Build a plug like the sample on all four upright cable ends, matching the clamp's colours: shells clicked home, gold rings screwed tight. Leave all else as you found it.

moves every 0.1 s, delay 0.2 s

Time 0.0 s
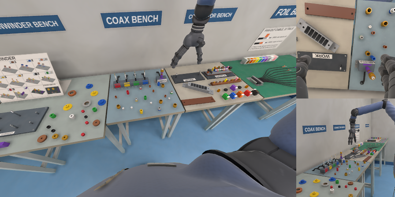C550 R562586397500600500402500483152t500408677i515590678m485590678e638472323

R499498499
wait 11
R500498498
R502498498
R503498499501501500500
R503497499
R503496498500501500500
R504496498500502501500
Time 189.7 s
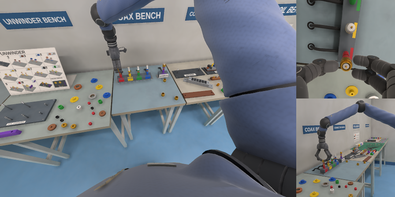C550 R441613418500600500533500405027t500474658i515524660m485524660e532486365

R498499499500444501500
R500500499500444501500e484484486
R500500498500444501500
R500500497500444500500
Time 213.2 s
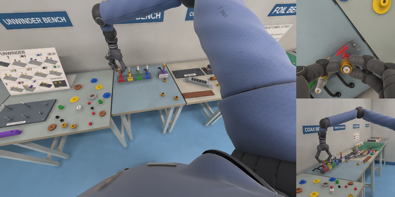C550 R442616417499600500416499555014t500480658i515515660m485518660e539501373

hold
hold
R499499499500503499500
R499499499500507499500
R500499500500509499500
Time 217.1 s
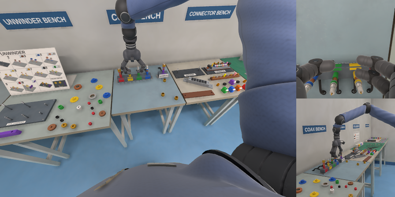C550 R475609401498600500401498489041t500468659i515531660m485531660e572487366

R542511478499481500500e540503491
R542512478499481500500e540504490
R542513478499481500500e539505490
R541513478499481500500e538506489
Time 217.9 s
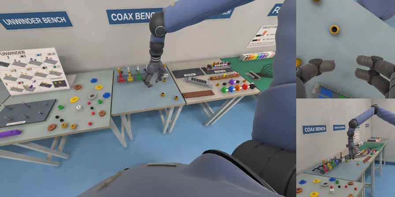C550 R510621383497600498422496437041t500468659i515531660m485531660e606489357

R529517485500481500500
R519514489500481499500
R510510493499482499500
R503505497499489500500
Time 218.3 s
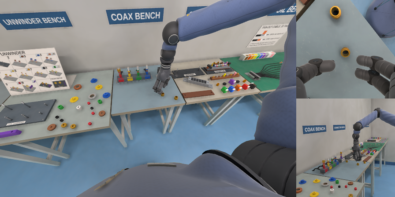C550 R524628376497600496442496418041t500468659i515531660m485531660e621497354

R500501499500496500500
R500499499
hold
hold
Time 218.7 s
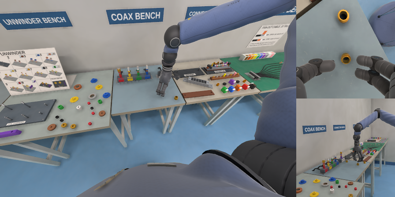C550 R526631375498600495454495411041t500468659i515531660m485531660e623499353

hold
R498506498t500506500i500495500m500495500
R498514497e502518507
R498518497t500505500i500495500m500495500e506528509
R499517498t500503500i500495500m500495500e507524507
R500512499i500495500m500495500e504514504
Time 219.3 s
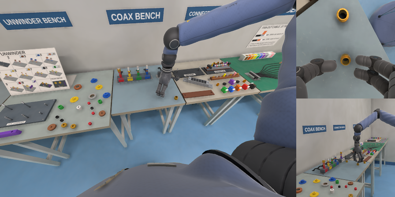C550 R526633375498600496454495411033t500472659i515527660m485527660e623502355

R499508498t500502500i500495501m500495500
Rt500503500i500495501m500495500
R499500499t500504500i500495500m500495500
Rt500504500i500494500m500495500
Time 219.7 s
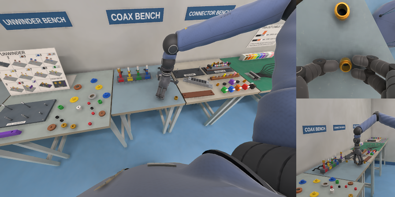C550 R526640375498600495454495411025t500475659i515522660m485522660e623508357

Rt500504500i500494500m500495500
Rt500499500i500500499m500498500
Rt500502498i500498498m500498498
Rt500505496i500496497m500496497
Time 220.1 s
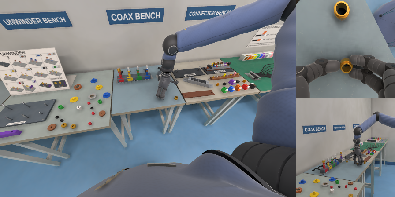C550 R526640375498600495454495411016t500478659i515517661m485517661e623509357

Rt500507496
R499497499500499500500t500504498
R497492501500492500500t500505498i500495498m500496498
R493486503500485500500
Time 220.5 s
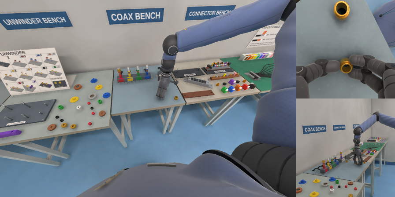C550 R526640375498600495454495411015t500479658i515516660m485516660e623509357

R486480508500481500500
R479477512499481500500m500495498
R473476516499481500500t500506498i500494498m500494498e474482507
R471477518499481500500t500507497i500494497m500494497
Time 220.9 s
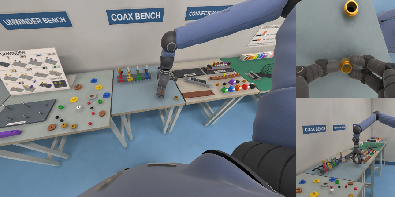C550 R523635377499600495470495405015t500479658i515516660m485516660e620505358

R470478519500481500500
R469480519500481500500
R469481519500481500500
R468481519500480500500e464485507
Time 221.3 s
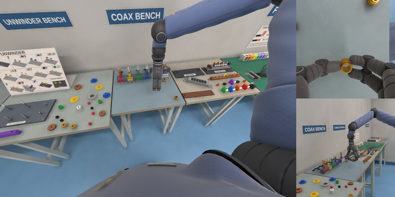C550 R512626384500600493498493400014t500479658i515516660m485516660e608498361

R468481519500480500500e463485506
R468481519500481500500e463487505
R468483520500481500500e462489504
R469484520500481500500e462489503
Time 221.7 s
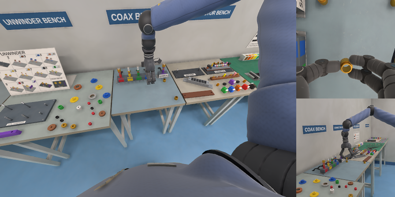C550 R499619392502600493526493404014t500479658i515516660m485516660e593491364

R468483520500481500500
R467483520500481500500
R467485520500481500500
R467485520500481500500
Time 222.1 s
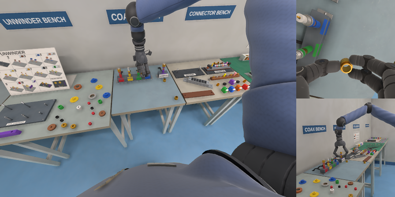C550 R486612401504600493552492415014t500479658i515516660m485516660e576486365

R468486520500481500500
R469487519501481500500
R473491516501481500500
R478494513500481499500e464495496
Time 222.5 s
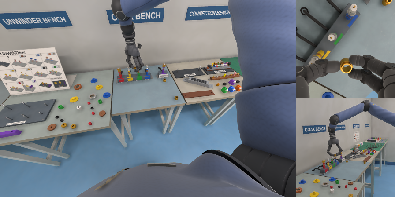C550 R473606410507600493573491433014t500479658i515516660m485516660e559482365

R484497509500481499500e470495495
R489499506501482500500
R495499502501489500500t500506498i500493497m500493497
hold
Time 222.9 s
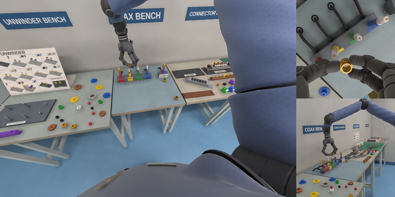C550 R464604416509599495589490455014t500479658i515516660m485516660e544479363

hold
hold
R495501503
R492502507
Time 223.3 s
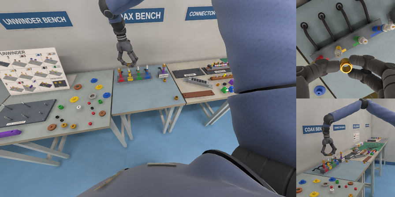C550 R463604417510599497593490464014t500479658i515516660m485515660e542478362

R491504507
R493504506
R496504503
R498504500
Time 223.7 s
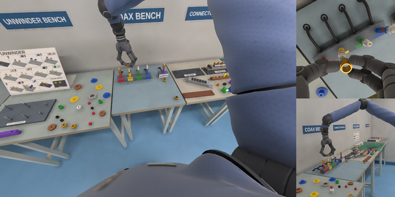C550 R461605420510599497593490464014t500479658i515516660m485515660e539480363

R499505498
R499507498
R499509499
R499511499
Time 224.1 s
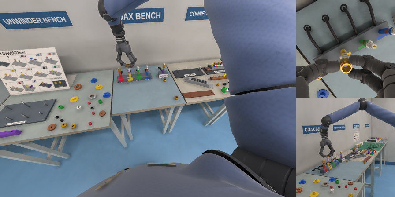C550 R460608421510599497593490464014t500479658i515516660m485515660e538482364

R499510499
R500508499
R500506499
R500508499
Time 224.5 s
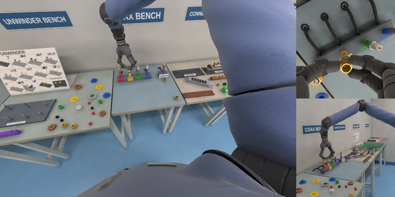C550 R460612421510599497593490464014t500479658i515516660m485515660e538485365

hold
hold
hold
Rt500504499
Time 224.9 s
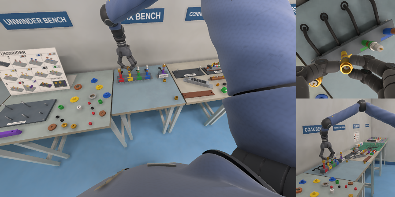C550 R460614421510599497593490464014t500479658i515517661m485515660e537486366

R499499498500501500500t500505499i500492495m500494496
R499499499500507500500
R499499499500513501500
R499499499501516503500
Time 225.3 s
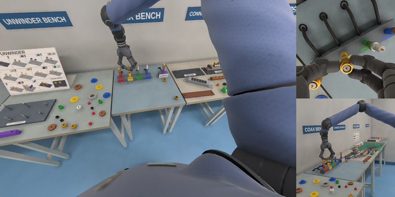C550 R460615421509599496592490463014t500479658i515517661m485515660e538486366

R499499498503517504500
R499499498504518505500
R499499498504520505500
R499499499503532503500e517513507
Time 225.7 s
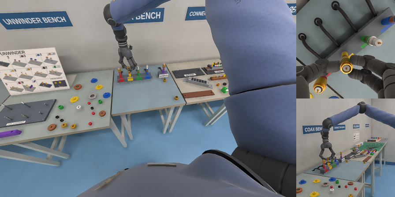C550 R460615421504600498582495442014t500479658i515517660m485515660e544489368

R498499499501544501500
R498499498500551500500
R499500498501554500500
R499499498501554500500e507519508
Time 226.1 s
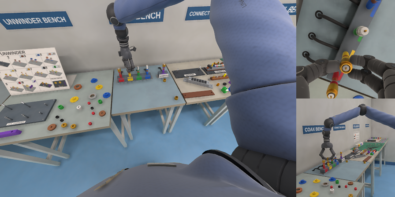C550 R460615421500600500543500410015t500479659i515517660m485515659e551493371

R499499498500553500500
R499499498500552500500
R499499498500552500500e503518507
R499499497500552500500
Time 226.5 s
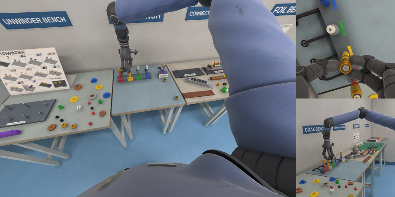C550 R460615421500600500469500405015t500478659i515516660m485514659e555501374

R499499497500551499500
R499499497500551499500m500495498
R498499497500551499500e499516505
R498499496500550500500
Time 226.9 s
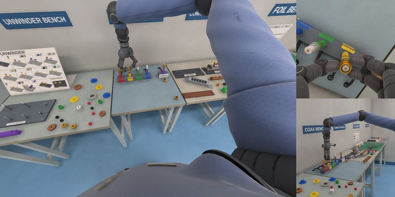C550 R460615421500600500413500451015t500478659i515516660m485514659e557508376

R498499496501551500500
R498499496500550499500e499512503
R498499496500549499500e494499500
R497499496500547500500e497496499
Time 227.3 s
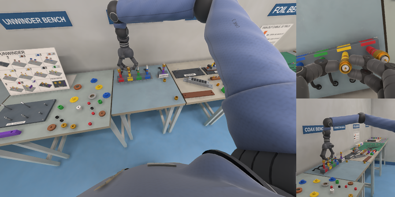C550 R460615421500600500402500522015t500477659i515515660m485515659e558514378

R497499496500545500500
R497499496500544500500t500508497m500495498
R497499496500543500500e497509503
R496499496500529500500e496499500
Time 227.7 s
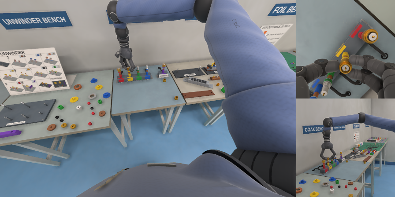C550 R460615421500600500437500577015t500478659i515515660m485515660e558513378

R496499496500512500500e495498500
hold
hold
R499499499500500500500
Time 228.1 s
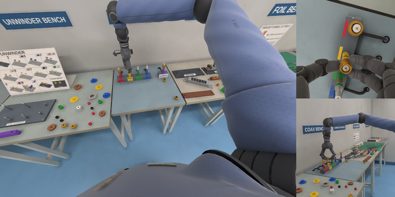C550 R460615421500600501467500594015t500478659i515516660m485516660e558514378

hold
hold
hold
R499499499500500500500
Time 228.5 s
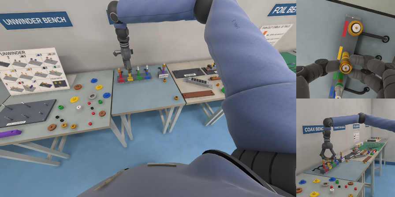C550 R460615421500600501467499594015t500478659i515516660m485515660e559514378

hold
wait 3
R499499499500500500500
hold
hold
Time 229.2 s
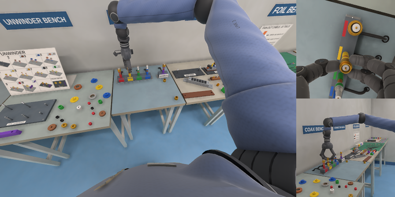C550 R460615421500600501467499595015t500478659i515516660m485515660e559514378

hold
R498499498t500504498i500496498m500497499e495498500
R496499497499499499500t500501500i500499500m500499500e492493498
R496499496t500499500i500501500m500501500
Rt500497500i500503500m500502500
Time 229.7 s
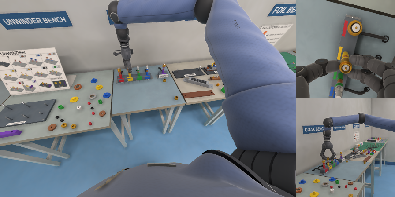C550 R460615421499600501468499595015t500478659i515516660m485515660e559514378

R497499497t500496500i500504500m500503500e496499500
R498497498500498500500t500495500i500507500m500507500e497496499
R500496498500492500500t500498500m500507500e499499500
R501496498500483500500t500500499m500506500e500500500
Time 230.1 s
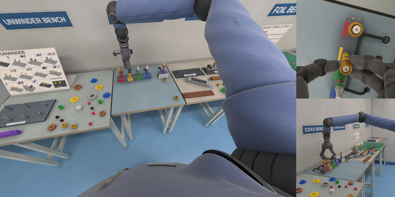C550 R460615420500600500467500594021t500475659i515519660m485518660e558512377

R501497499500468500500m500502500
R500498499500456500500
R499498499500451500500t500501500m500499500e496488496
R500498499500449500500
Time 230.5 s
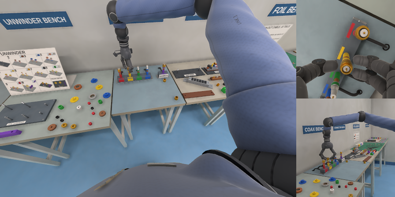C550 R460614420500600500444500583029t500473659i515524660m485525660e558510377

R500498500500449500500
R500498500500449500500e493488496
R499499500500449500500
R499499499500449500500e492485494
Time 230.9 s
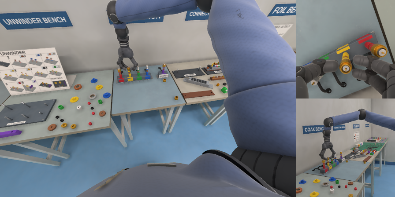C550 R460614420500600500403500526028t500474659i515524660m485524660e557504375

R499499499500448500500
R499498499500448500500
R499498499500447500500e490485493
R499499499500448500500
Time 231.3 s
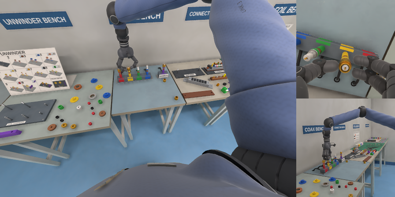C550 R460614421500600500411500454027t500474659i515524660m485524660e554497372

R499498500500447500500e489483492
R499499499500447500500
R499498499500447501500e488483491
R499499498500446501500
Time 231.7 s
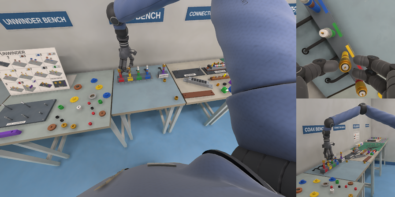C550 R460614421500600500468500405027t500474659i515524660m485524660e550490369

R499498499500446500500
R498499498500446500500e483484489
R499499499500445500500
R499499498500445501500
